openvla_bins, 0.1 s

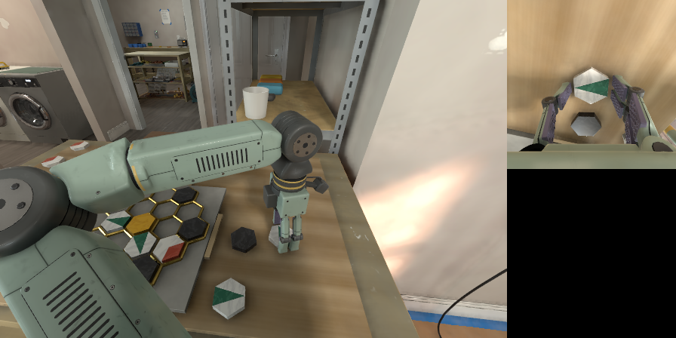R 69 146 482, 0 82 57, 22 56 -80, 68. Base. Head 8 35. Camera 432, 0 -82 -57

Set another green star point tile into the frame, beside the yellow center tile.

128 128 128 128 128 128 115 128 128 128 128 128
